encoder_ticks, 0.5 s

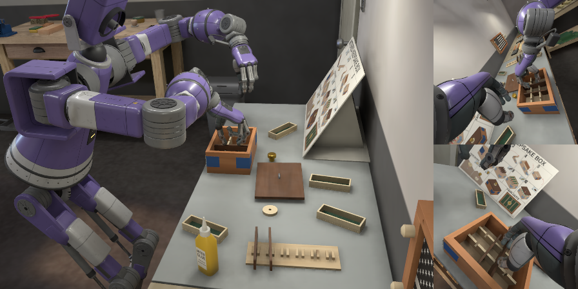R joints 115 16 -92 115 50 -85 87, 460 75 932, -2 0 -100, 97 23 -2, 28, tips 15 26 124, 24 68 126, 6 68 125, -10 40 66. L joints 135 77 -98 109 121 -56 -35, 478 236 1043, 8 -15 -99, -49 86 -17, 22, tips 15 -29 124, 24 -65 125, 6 -66 125, -10 -40 66. Torso joints 397. Base. Camera 688 -1031 1507, -22 86 -46, 98 21 -6
3362,2235,996,3353,2614,1076,3038,28,15,26,124,24,68,126,6,68,125,-10,40,66,3585,2927,935,3293,3421,1415,1655,22,15,-29,124,24,-65,125,6,-66,125,-10,-40,66,397,0,0,2048

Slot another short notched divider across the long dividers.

3343,2233,982,3345,2594,1085,3039,28,15,26,124,24,68,126,6,69,126,-10,40,66,3584,2927,935,3292,3421,1415,1655,22,15,-29,124,23,-66,125,6,-65,125,-10,-41,66,397,0,0,2048
